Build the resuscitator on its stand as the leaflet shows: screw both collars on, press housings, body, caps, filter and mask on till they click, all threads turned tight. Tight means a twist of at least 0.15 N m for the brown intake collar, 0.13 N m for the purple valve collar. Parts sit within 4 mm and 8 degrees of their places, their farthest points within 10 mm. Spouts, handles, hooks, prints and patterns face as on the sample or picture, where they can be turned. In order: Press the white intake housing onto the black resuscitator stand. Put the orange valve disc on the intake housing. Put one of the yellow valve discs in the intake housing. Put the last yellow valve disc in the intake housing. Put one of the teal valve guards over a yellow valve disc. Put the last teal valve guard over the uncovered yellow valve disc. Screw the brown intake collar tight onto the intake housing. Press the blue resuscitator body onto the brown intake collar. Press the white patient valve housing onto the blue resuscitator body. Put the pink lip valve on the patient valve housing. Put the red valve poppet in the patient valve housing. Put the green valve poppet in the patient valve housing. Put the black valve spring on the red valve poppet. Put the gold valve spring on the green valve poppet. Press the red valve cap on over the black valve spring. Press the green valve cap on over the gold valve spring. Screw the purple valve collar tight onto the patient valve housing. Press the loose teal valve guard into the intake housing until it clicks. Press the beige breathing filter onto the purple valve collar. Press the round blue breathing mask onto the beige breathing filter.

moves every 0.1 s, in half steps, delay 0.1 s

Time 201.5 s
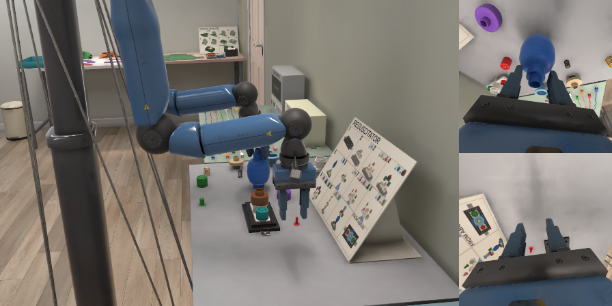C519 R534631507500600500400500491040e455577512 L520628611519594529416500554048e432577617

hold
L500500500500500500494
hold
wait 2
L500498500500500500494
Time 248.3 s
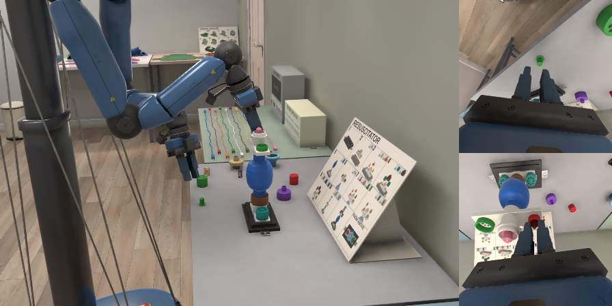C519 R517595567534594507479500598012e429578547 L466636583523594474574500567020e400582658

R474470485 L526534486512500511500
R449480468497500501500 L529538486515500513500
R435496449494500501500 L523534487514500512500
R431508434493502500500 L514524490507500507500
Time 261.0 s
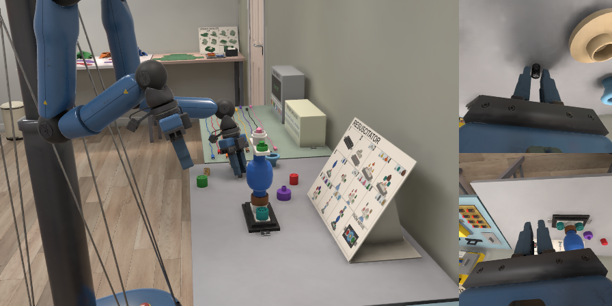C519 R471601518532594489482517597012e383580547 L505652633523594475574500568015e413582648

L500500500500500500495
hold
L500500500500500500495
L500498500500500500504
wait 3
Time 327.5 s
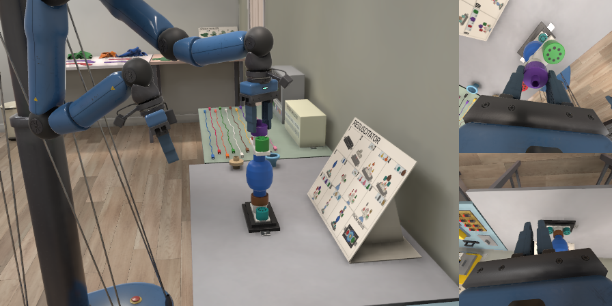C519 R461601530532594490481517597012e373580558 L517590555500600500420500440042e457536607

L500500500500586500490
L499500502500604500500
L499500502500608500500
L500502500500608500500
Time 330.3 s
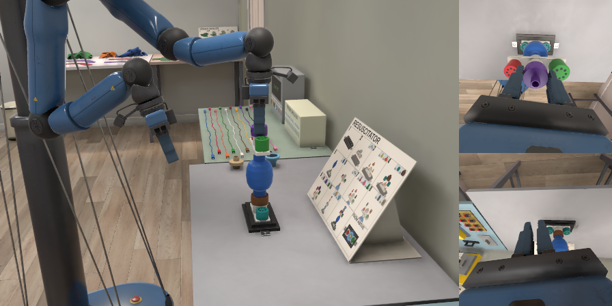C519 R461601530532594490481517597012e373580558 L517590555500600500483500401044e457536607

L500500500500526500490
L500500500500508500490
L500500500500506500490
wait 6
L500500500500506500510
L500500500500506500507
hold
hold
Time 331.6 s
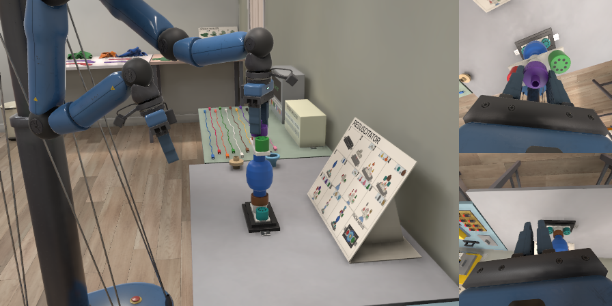C519 R461601530532594490481517597012e373580558 L517590555500600500457500410043e457536607

hold
hold
L500490500
L500474500
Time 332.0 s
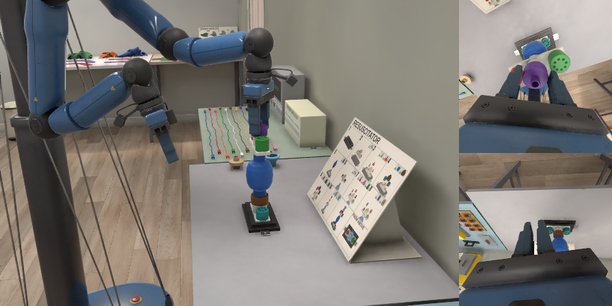C519 R461601530532594490481517597012e373580558 L517590555500600500455500411050e457536607

L500462500
L497458501
L500466500500476500500
L500484500500432500500
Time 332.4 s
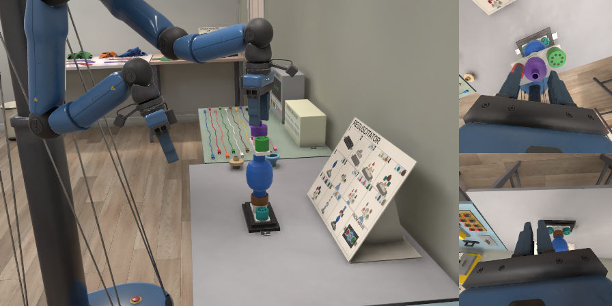C519 R461601530532594490481517597012e373580558 L516583555500600500455500411050e457535607

L500496500500402500500
L500498500500394500500
L500498500500392500500
L500498500500392500500
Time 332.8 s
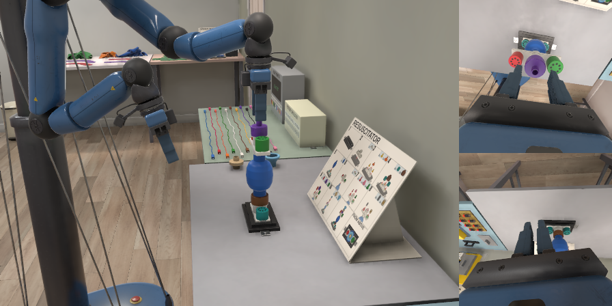C519 R461601530532594490481517597012e373580558 L517581555500600500518500402050e457535607

L499498502500394500500
L499498502500394500500
L500500507500414500500
L503502521500452500500
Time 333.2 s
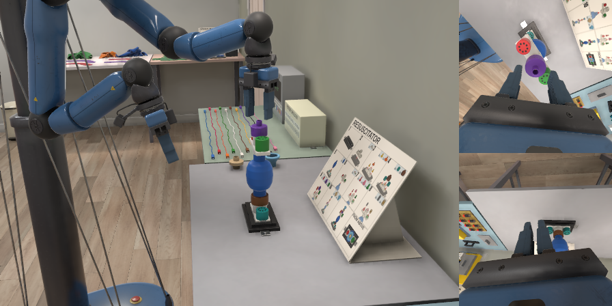C519 R461601530532594490481517597012e373580558 L516581555500600500584500446050e457535607

L505512539500476500500
L506524559500480500500
L507534572500478500500
L507540579500476500500
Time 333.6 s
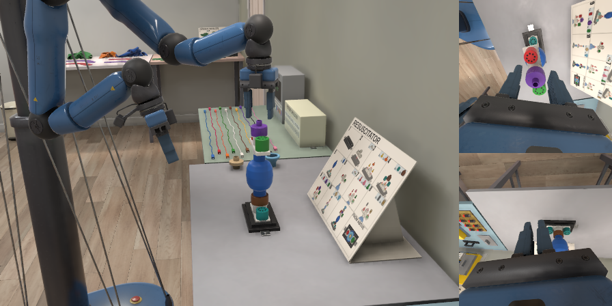C519 R461601529532594490481517597012e373580558 L517583563500600500596500472050e456542612

L505538571500476500500
L502530557500480500500
L501518537500488500500
L500508514
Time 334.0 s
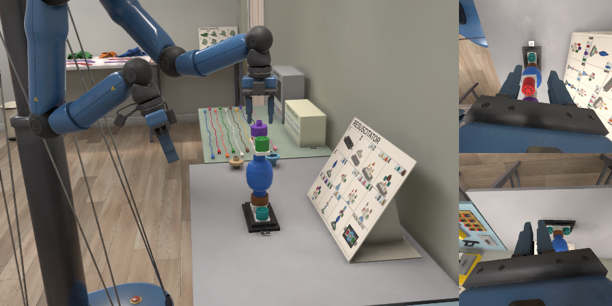C519 R461601530532594490481517597012e373580558 L519591579500600499599500489050e454552622

L500502500502498501500
hold
L500498500500500500500
R500504500 L499504502
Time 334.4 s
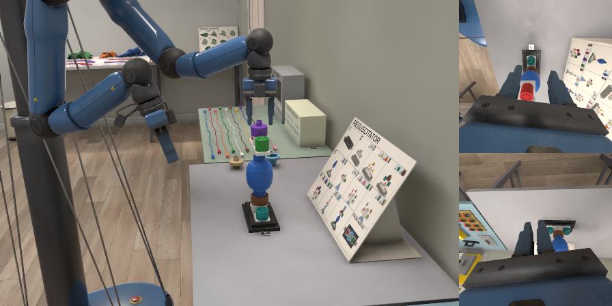C519 R461601530532594490481517597012e373580558 L519593581500600500600500492050e454553623

R499518502e500518500 L499518502e500518500
R499534502e500536500 L500534500e500536500
R500542500e500544500 L500542500e500542500
R501540498e500540500 L501540498e500540500
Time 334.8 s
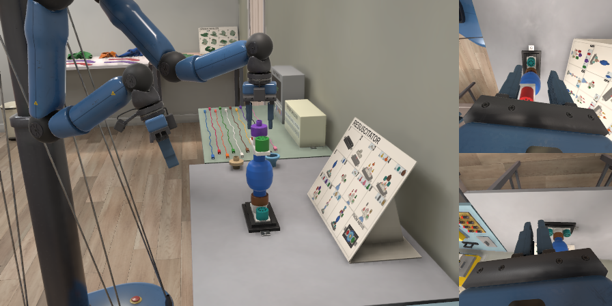C519 R460605530532594490481517597012e373584558 L519597581500600500600500492050e454557623

R500532500e503538499 L501532498e501536498
R500516500e503522499 L500516500e501520498
hold
hold
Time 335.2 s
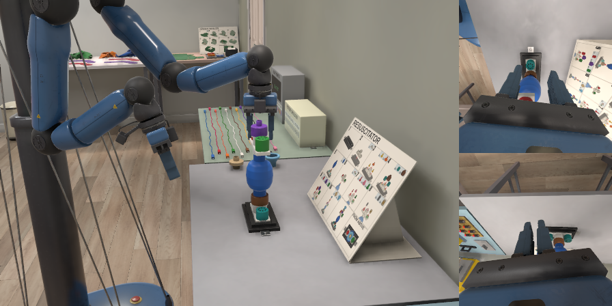C519 R461612530532594490481517597012e373592558 L519604581500600500600500492050e454564623

L497500501
hold
hold
L499510502496498499500
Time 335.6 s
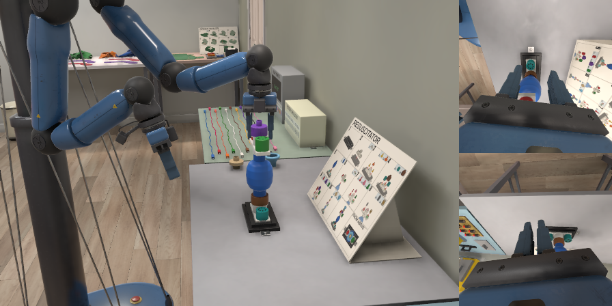C519 R461612530532594490481517597012e373591558 L519604581500600500600500492050e454564623

L498522503489496498500
L496536507485494497500
L494546506479492495500
L492558502473490496500
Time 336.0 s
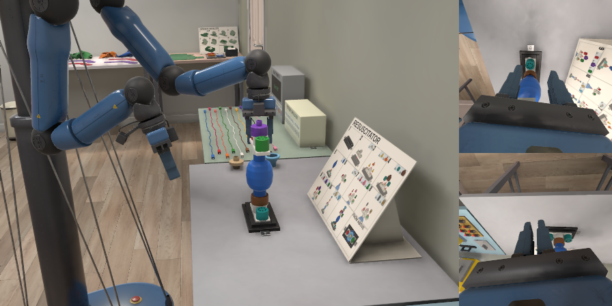C519 R461612529532594490481517597012e373591558 L518608581501600493600498495050e451568626

L492566497471488497500
L495570487469486496500
L494572474468484498500
L493578464470484499500
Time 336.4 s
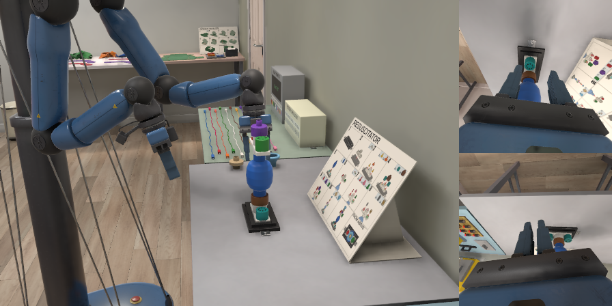C519 R461612530532594490481517597012e373591558 L517623580506596472600495505050e444577634

L495582458470484499500
L497560454472486498500
L499530456476488500500
L500508461483492500500
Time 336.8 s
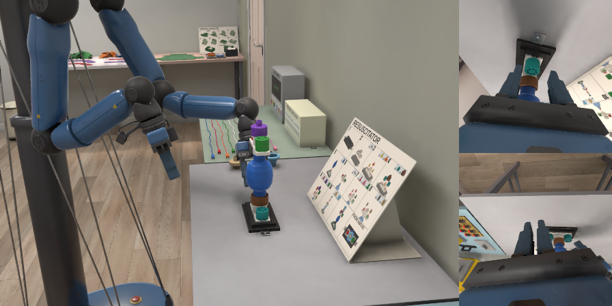C519 R461612530532594490481517597012e373591558 L516639571511587452598497517050e439580637

L500494471487494501500
L500490483
hold
hold
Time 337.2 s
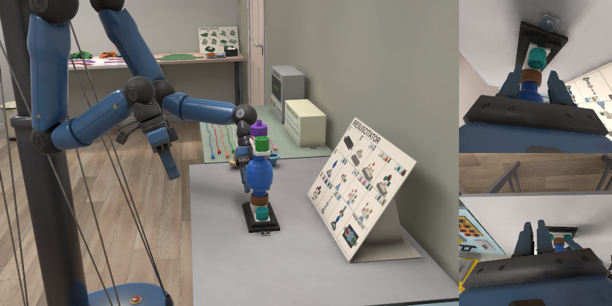C519 R461612530532594490481517597012e373591558 L516639565513582444597500522050e439580636

hold
L500514500
L500530500
L500534500
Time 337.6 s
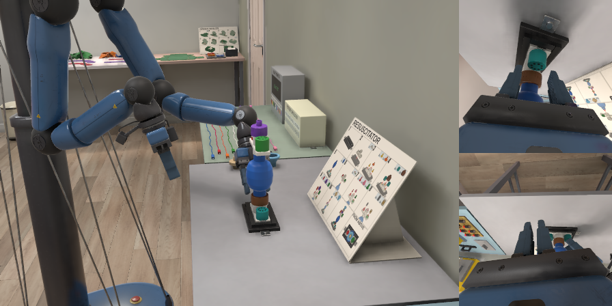C519 R461612530532594490481517597012e373591558 L516641565513582444598500522050e439580636

L502530501
L500518500
hold
hold
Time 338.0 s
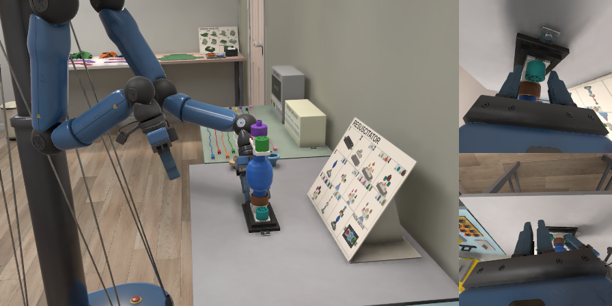C519 R461612530532594490481517597012e373591558 L516646564513582444598500522050e441579635

L499498502500500500460
L500500500500500500460
L500500500500500500460
hold
L500500500500500500460
hold
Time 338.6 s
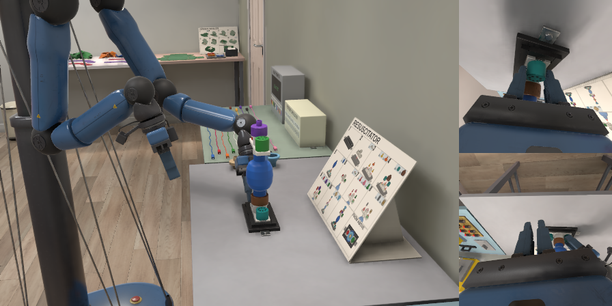C519 R461612530532594490481517597012e373591558 L516646565513582444598500522034e441579635

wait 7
L500502500
L499508497
L499518497
R500500500 L501526496
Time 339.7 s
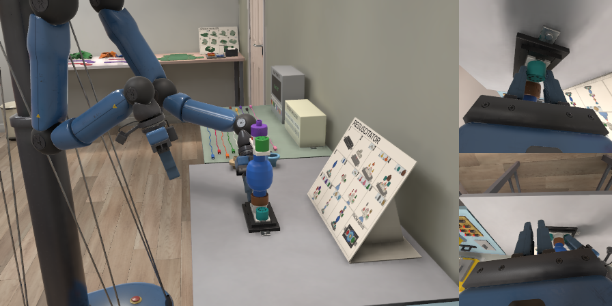C519 R461612530532594490481517597012e373591558 L516646564513582444598500522034e441578635

L502534494
hold
hold
L501536496
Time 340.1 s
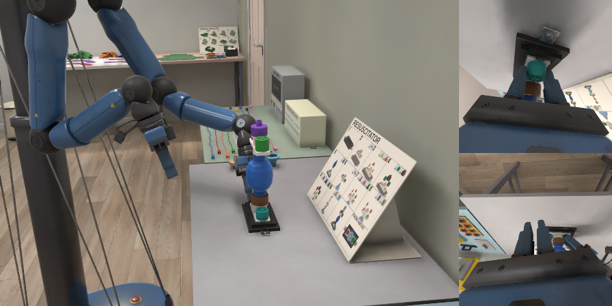C519 R459612530533594489481517597012e373591558 L516646564513581443598500522034e442577635

hold
L501532496
L499520497
L500508500
L500502500
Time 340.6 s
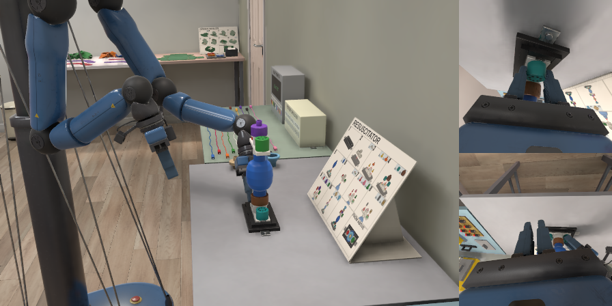C519 R460612530533594489481517597012e373591558 L516646564513581443598499522034e441578635

L499498502
L500496500
hold
L500498500
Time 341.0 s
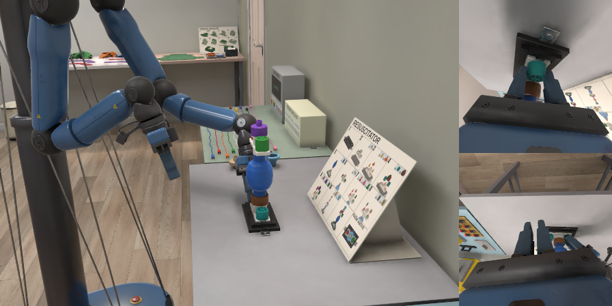C519 R461612529532594490481517597012e373591558 L516646564513582444598500522034e441579635

hold
hold
L500494500500492500500
L500488500500484500500
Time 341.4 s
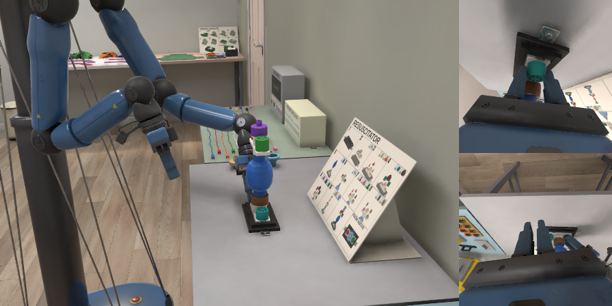C519 R461612530532594490481517597012e373591558 L516646565513582444597500523034e441579635

L500490500500488500500
hold
hold
hold
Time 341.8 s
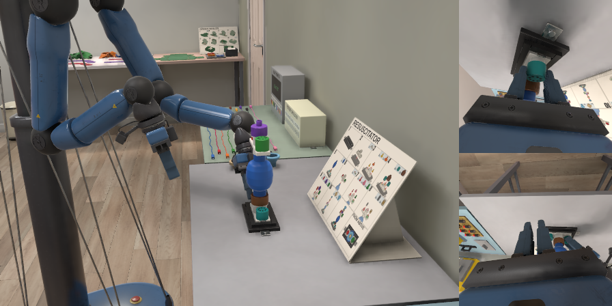C519 R461612530532594490481517597012e373591558 L516644565517582445595500530034e438580636

L500504500
L498508499
L499514497
L499522497
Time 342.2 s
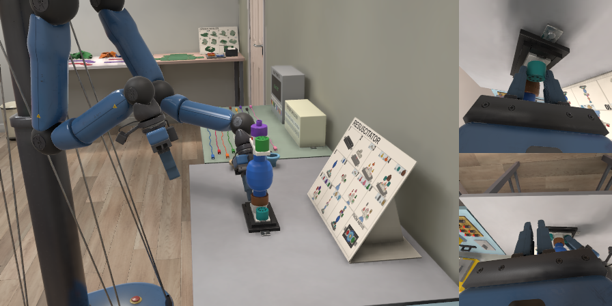C519 R461612530532594490481517597012e373591558 L516646564517582445596500530034e438580636

L502524494
L503534492
L503536492
hold
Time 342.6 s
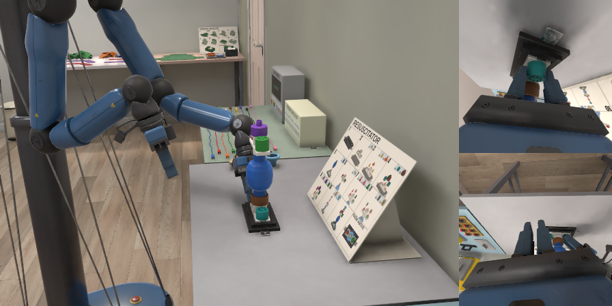C519 R459611531533594489481518597012e373591558 L516646564518581444595500530034e440579635

hold
hold
L501520496
L500508500
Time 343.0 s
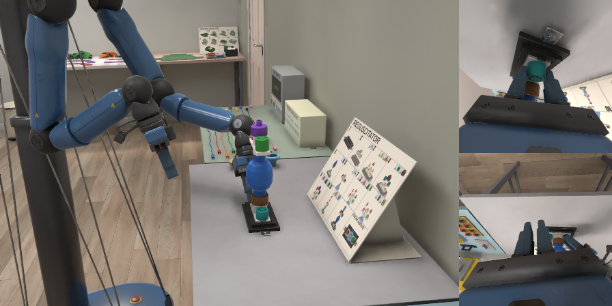C519 R460612530533594489481517597012e373591558 L516646564518581444596500530034e440579635

L500502500
L498498499
L498496499
hold
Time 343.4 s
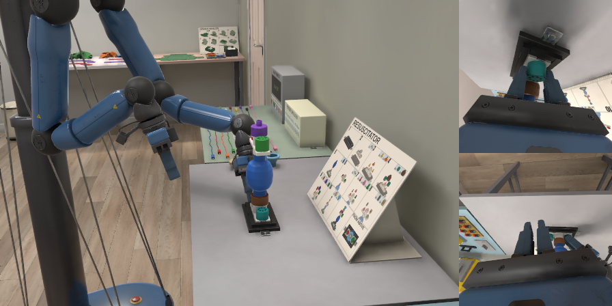C519 R461612529532594490481517597012e373591558 L516646564517582445596500530034e438580636

hold
hold
hold
L502492501
L502484501
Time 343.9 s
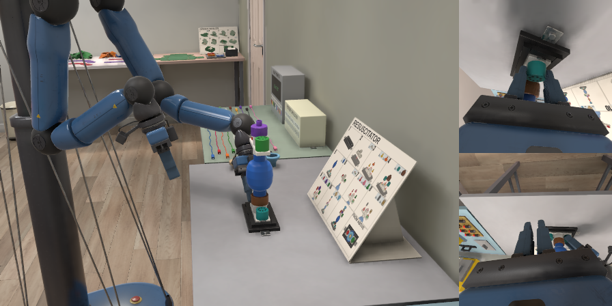C519 R461612530532594490481517597012e373591558 L516646564517582445596500530034e438580636

L499484502
L499488502
L500494500
hold
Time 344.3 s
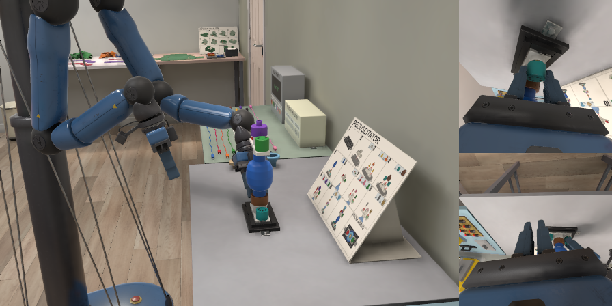C519 R461612530532594490481517597012e373591558 L516643565517582445596500530034e438580636

hold
L500504500
L498508499
L498514499
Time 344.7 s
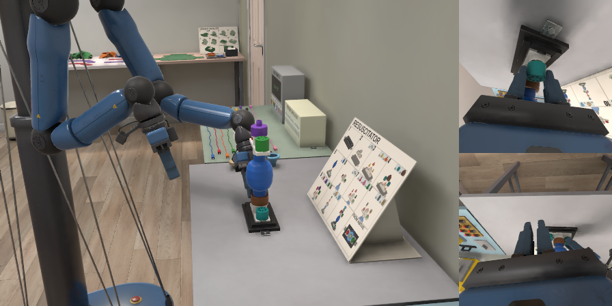C519 R461612530532594490481517597012e373591558 L516643565517582445596500530034e438580636

L500520500
L501522498
L502522497
L502528494
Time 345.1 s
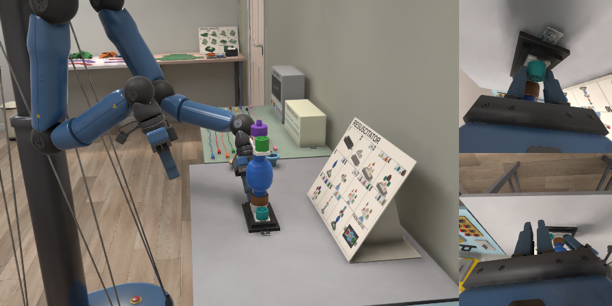C519 R460612530532594490481517597012e373591558 L516646564517581445596500529034e439580635

L502536494
L502538494
hold
hold
